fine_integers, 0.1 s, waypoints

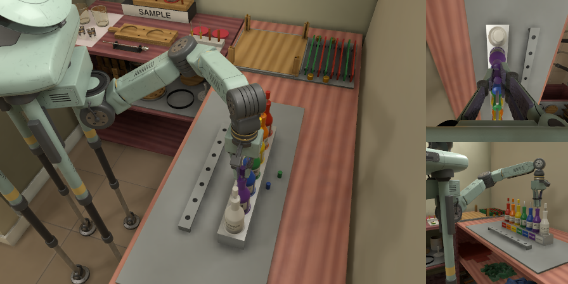R 661 -338 250, 0 0 -100, -91 41 0, 13. Base. Camera 554 -883 981, 4 67 -74, 99 -10 -4
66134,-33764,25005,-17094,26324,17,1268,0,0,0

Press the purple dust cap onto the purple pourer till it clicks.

66105,-33797,24945,-17050,26344,46,0,77,-32,0
